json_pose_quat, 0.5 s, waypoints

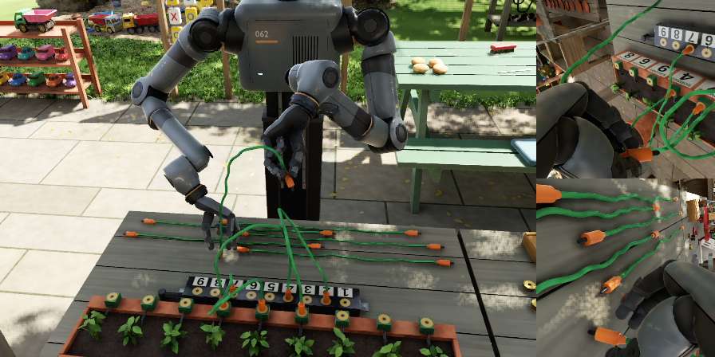R 442 -169 49, 58 5 -81, -23 97 -11, 30, tips 17 23 124, 26 70 124, 6 70 125, -13 40 67. L 565 25 367, 87 14 -47, 7 91 40, 3, tips 16 -34 123, 24 -58 125, 6 -51 125, -14 -43 56. Base. Camera 1343 85 879, -82 -10 -56, -10 99 -4
{"right": {"position": [0.442, -0.169, 0.049], "rotation": [0.308, -0.126, 0.943, -0.016], "gripper": 0.030, "thumb": [0.017, 0.023, 0.124], "index": [0.026, 0.070, 0.124], "middle": [0.006, 0.070, 0.125], "ring": [-0.013, 0.040, 0.067]}, "left": {"position": [0.565, 0.025, 0.367], "rotation": [0.492, 0.134, 0.846, 0.158], "gripper": 0.003, "thumb": [0.016, -0.034, 0.123], "index": [0.024, -0.058, 0.125], "middle": [0.006, -0.051, 0.125], "ring": [-0.014, -0.043, 0.056]}, "base": [0.000, 0.000, 0.000]}

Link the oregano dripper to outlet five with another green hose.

{"right": {"position": [0.449, -0.168, 0.041], "rotation": [0.312, -0.126, 0.942, -0.018], "gripper": 0.022, "thumb": [0.017, 0.028, 0.123], "index": [0.026, 0.066, 0.124], "middle": [0.006, 0.065, 0.125]}, "left": {"gripper": 0.000, "thumb": [0.018, -0.054, 0.116], "index": [0.023, -0.047, 0.121], "middle": [0.006, -0.042, 0.120], "ring": [-0.013, -0.043, 0.056]}}
